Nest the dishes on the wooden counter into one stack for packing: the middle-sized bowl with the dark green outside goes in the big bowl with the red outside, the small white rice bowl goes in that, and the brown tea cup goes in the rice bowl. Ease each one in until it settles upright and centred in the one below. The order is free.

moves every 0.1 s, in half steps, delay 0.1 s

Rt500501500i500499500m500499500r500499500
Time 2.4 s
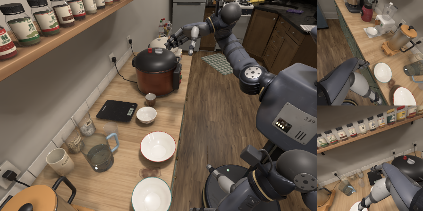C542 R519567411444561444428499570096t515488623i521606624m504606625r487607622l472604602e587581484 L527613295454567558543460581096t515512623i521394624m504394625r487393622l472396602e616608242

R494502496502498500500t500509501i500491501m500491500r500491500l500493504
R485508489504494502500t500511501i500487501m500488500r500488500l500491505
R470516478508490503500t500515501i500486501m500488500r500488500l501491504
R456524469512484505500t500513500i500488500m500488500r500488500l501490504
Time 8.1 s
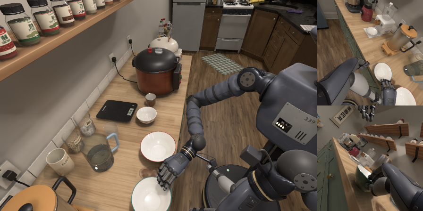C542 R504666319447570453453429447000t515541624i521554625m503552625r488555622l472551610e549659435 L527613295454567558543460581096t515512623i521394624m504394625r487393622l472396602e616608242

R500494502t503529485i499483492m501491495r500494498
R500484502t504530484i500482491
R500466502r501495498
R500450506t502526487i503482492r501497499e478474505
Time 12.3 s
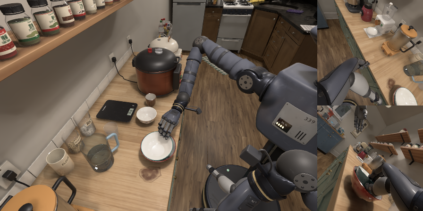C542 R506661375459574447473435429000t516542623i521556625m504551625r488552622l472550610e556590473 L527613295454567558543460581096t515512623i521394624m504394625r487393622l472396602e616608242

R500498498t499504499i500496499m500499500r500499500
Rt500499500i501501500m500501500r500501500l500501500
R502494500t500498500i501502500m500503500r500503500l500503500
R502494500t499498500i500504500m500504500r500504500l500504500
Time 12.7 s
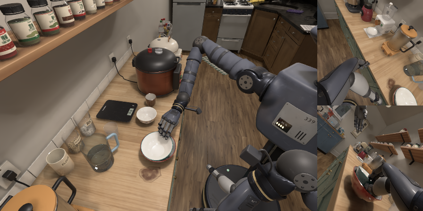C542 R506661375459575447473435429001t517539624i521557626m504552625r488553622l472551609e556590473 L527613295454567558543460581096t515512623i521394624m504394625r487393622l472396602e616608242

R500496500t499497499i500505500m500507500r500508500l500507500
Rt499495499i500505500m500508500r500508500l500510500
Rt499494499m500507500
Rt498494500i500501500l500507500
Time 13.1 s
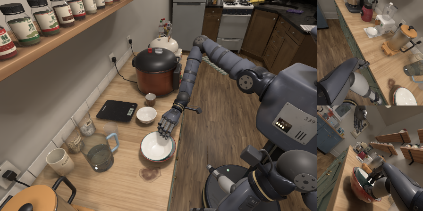C542 R506660375459574447473435429012t516534624i521562626m504560625r488561622l472560609e557589473 L527613295454567558543460581096t515512623i521394624m504394625r487393622l472396602e616608242

R500502500
Rt498495501
Rt499495502
R500502502t500495502
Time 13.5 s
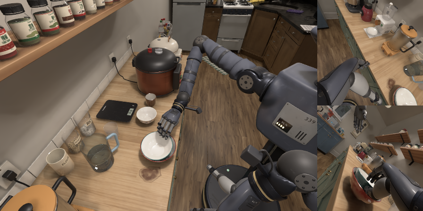C542 R506660375459574447473435429016t514532623i521563626m504563625r487563622l472565609e557589473 L527613295454567558543460581096t515512623i521394624m504394625r487393622l472396602e616608242

R500500502t500495502
R502498504t500495501
R507490508
R507480510502500498500
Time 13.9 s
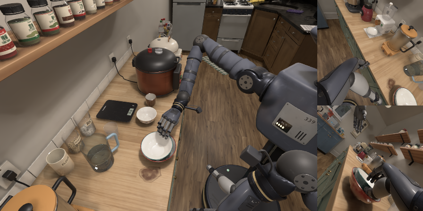C542 R507659376459575447473435429018t514530625i521563626m504563625r487563622l472565609e557588473 L527613295454567558543460581096t515512623i521394624m504394625r487393622l472396602e616608242

R507466512t501497500
R507460516500504500500t501493500i500506500m500506500r500506500l500506500
R504462526498512500500t501497500
R498472536498518498500t500500499
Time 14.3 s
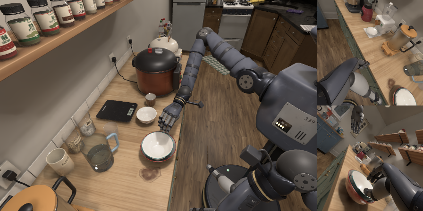C542 R508652379459575449471436429027t515524625i521565626m504566625r487566622l472568610e560579473 L527613295454567558543460581096t515512623i521394624m504394625r487393622l472396602e616608242

R493486545498524498500
R489498551498528498500t500502500
R486506555498532498500
R484510557498534498500e504484494
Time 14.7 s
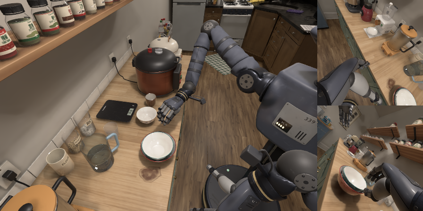C542 R506649389451575456457435438029t515525624i521569626m504569625r487569622l472571609e564571472 L527613295454567558543460581096t515512623i521394624m504394625r487393622l472396602e616608242

R486512557498536498500
R486512557498536498500
R484510557498536498500
R484510559498534498500
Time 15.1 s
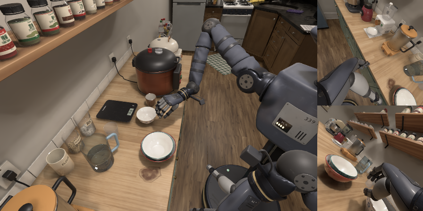C542 R502652402442575469441434453028t515525625i521569626m504569625r487569622l472571609e565568471 L527613295454567558543460581096t515512623i521394624m504394625r487393622l472396602e616608242

R486512557498534498500
R485510553498534500500
R487510547498530500500
R491508539498524498500
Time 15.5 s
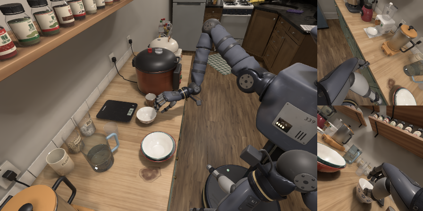C542 R498654415436575483431434471028t515525625i521569626m504569625r487569622l472571609e566569472 L527613295454567558543460581096t515512623i521394624m504394625r487393622l472396602e616608242

R494506526500516498500
R495502514500510500500
R498500506
hold
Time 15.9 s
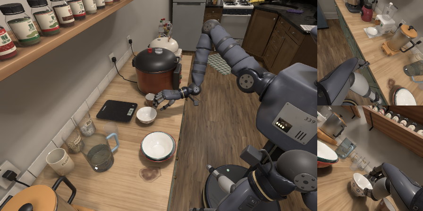C542 R497655421435575489427434479028t515525625i521569626m504569625r487569622l472571609e566570472 L527613295454567558543460581096t515512623i521394624m504394625r487393622l472396602e616608242

hold
R494514498e488512499
R488528497
R482540497
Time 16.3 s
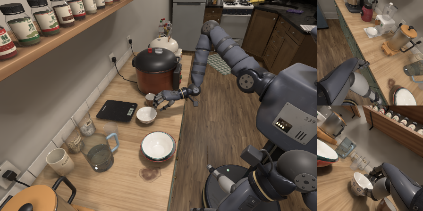C542 R496657420435575489427435479028t515525625i521569626m504569625r487569622l472571609e565571472 L528613295454567558543460581096t515512623i521394624m504394625r487393622l472396602e616608242

R482544497t500504500i500496500m500496500r500496500l500496500
R486536497t500506499i500497499m500499500
R492520499t501517496i500491498m500496499
R496508498t500504499i500497500m500499500 L502500500
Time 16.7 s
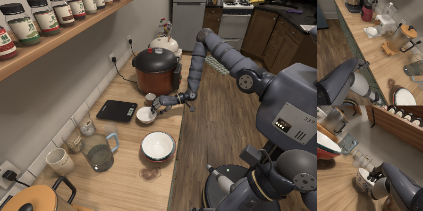C542 R493666420435575489427434479021t515530624i521565625m504566625r487565622l472567609e561581474 L527613295454567558543460581096t515512623i521394624m504394625r487393622l472396602e616608242

R500502498t501510497i500494499m500497499
Rt499492502i500503501m500499501
hold
Ri500499501m500498501r500495500l500495500
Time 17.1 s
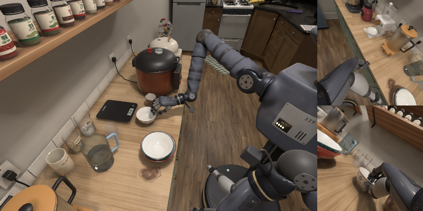C542 R492666420435575489428434479014t515534623i521562625m504564625r487565622l472567609e560582474 L527613295454567558543460581096t515512623i521394624m504394625r487393622l472396602e616608242

Rt500497500i500496500m500495500r500494500l500494500
Ri500495500m500494500r500494499l500494500
Rt500501500i500495500m500494500r500494499l500494500
Rt500500501i500495500m500494500r500494500l500494500
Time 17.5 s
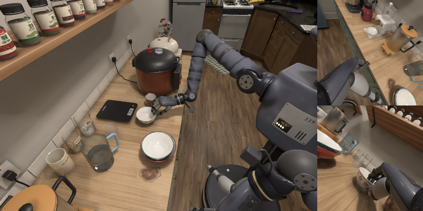C542 R492666420435575489428434479015t515529624i521559625m504559626r487559622l472561610e560582474 L527613295454567558543460581096t515512623i521394624m504394625r487393622l472396602e616608242

Ri500494500m500494500r501500500l501494500
Rt500499500i500494500m500494500r500502500l501495500
Rt501506499i500498499m500499499r500499499l500496500
Rt501514496i500494497m500498498r500499499l500496500
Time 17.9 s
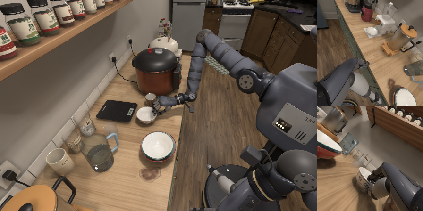C542 R492666420435575489428434479008t515529625i521553626m504552626r488558622l473554610e560582474 L527613295454567558543460581096t515512623i521394624m504394625r487393622l472396602e616608242

Rt502523492i499491495m500497497r500497499
Rt502521492i499489495m501495497
Rt501515495i499491496m501496498
Ri500490496r500497499
Rt501515495
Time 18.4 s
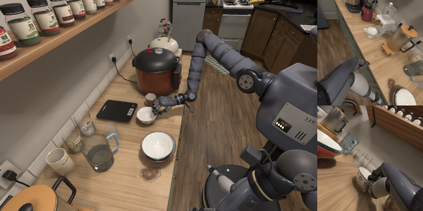C542 R492666420435575489427435479002t516536623i520552625m505552624r487556621l472550610e560582474 L527613295454567558543460581096t515512623i521394624m504394625r487393622l472396602e616608242

hold
R500494500
R500486500
R502470498
R504452496
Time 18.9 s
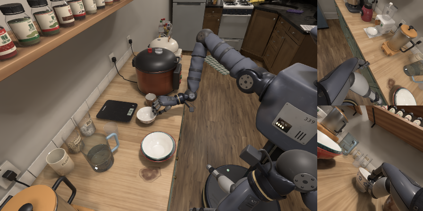C542 R492665420435575489427435479002t516536623i521553625m505552624r487556621l472550610e561581474 L527613295454567558543460581096t515512623i521394624m504394625r487393622l472396602e616608242

R503436490t501518494i499489495m500495498r501497499
R505426486500498500500t501520492i499487494
R506432476500492500500t501523491i499486494m500494497r501496499e527440486
R510444465500484502500t501522491e521454487
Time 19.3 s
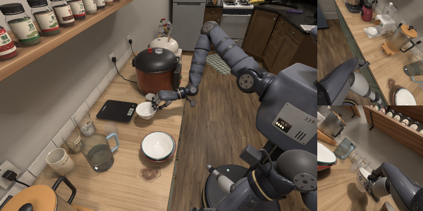C542 R493653418436576489427435478001t516536623i521553625m504552625r488556621l472550610e566570472 L527613295454567558543460581096t515512623i521394624m504394625r487393622l472396602e616608242

R511464453500476502500
R512480443500472502500
R516492437498468500500
R516498435498464500500
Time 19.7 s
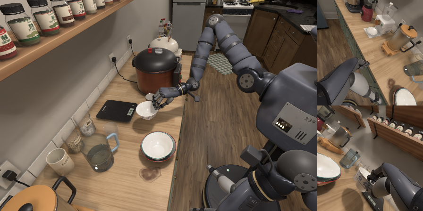C542 R495644408438575479432435467001t516536624i522553625m504551625r488556622l472550610e569564471 L527613295454567558543460581096t515512623i521394624m504394625r487393622l472396602e616608242

R516500433498462502500e488522505
R516500433500464502500
R516500433500464500500t500522491r500495498
R516498433498464500500
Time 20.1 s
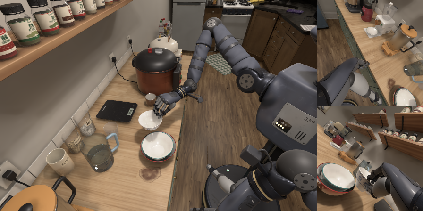C542 R499644393446575463444434450001t516536624i522552625m504551625r488556622l472550610e567568472 L527613295454567558543460581096t515512623i521394624m504394625r487393622l472396602e616608242

R514498441498468502500
R513498451498474500500
R508498465498482500500
R505498478498488502500
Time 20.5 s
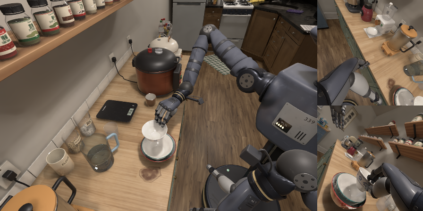C542 R502644379456575451457434438001t516536624i522553625m504551625r487555622l472550610e564577474 L527613295454567558543460581096t515512623i521394624m504394625r487393622l472396602e616608242

R503498488
R502498496500498500500
hold
hold
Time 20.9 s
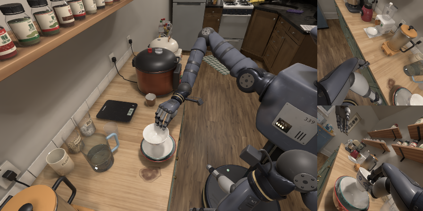C542 R503644376458575448461434436001t516536624i522553625m504551624r487555621l472550610e563580474 L527613295454567558543460581096t515512623i521394624m504394625r487393622l472396602e616608242

R500508496504500498500
R499520492508498493500
R497536488511496491500
R497546486513496491500i497485493r501494498
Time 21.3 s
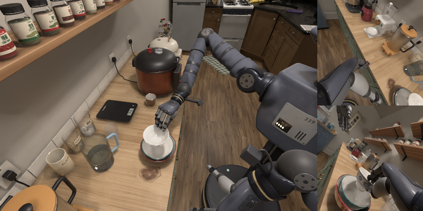C542 R503646375461577450460437434001t516536624i522553625m504551624r487555621l472550610e562581474 L527613295454567558543460581096t515512623i521394624m504394625r487393622l472396602e616608242

R499546490512498493500
R500540494
R502530498502500500500
R502520500
